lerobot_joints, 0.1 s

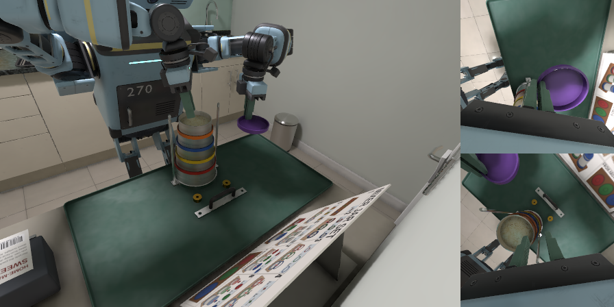R joints 145 24 -103 102 -64 73 15, 455 -34 290, 13 19 -97, 85 -52 1, 32. L joints 127 40 -91 106 104 -95 -43, 462 176 227, 0 0 -100, 95 -33 0, 5. Torso joints 452. Base. Camera 953 -312 572, -60 53 -59, 61 79 9
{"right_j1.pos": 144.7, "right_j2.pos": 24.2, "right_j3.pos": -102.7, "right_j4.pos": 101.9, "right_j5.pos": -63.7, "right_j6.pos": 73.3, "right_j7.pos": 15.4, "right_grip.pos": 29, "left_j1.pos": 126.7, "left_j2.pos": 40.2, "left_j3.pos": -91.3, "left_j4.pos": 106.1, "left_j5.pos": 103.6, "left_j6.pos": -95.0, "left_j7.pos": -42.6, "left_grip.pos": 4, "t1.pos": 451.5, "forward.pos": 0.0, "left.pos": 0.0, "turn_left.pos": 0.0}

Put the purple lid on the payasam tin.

{"right_j1.pos": 139.3, "right_j2.pos": 27.8, "right_j3.pos": -103.7, "right_j4.pos": 100.3, "right_j5.pos": -66.8, "right_j6.pos": 72.5, "right_j7.pos": 3.3, "right_grip.pos": 29, "left_j1.pos": 130.9, "left_j2.pos": 37.2, "left_j3.pos": -88.1, "left_j4.pos": 103.5, "left_j5.pos": 108.5, "left_j6.pos": -99.5, "left_j7.pos": -40.9, "left_grip.pos": 0, "t1.pos": 450.9, "forward.pos": -0.1, "left.pos": 0.1, "turn_left.pos": 0.0}
